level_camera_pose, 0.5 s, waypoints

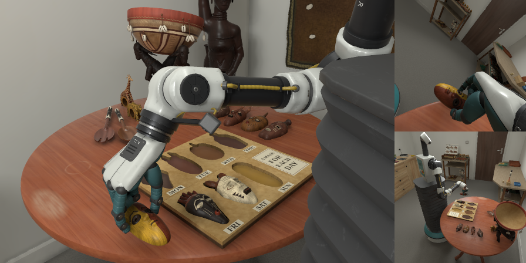R -113 358 435, -2 100 -1, -70 -2 -71, 29, tips 15 14 124, 15 72 125, 7 45 63, -10 42 56, -22 42 51. Base. Camera 436, -2 42 91, 100 4 0
R472590359498600499430498429029t500500500i500500500m500500500r500500500l500500500 B500500500

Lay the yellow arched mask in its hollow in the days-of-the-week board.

R473590357499600498436498423014t502520497i502482496r500499501
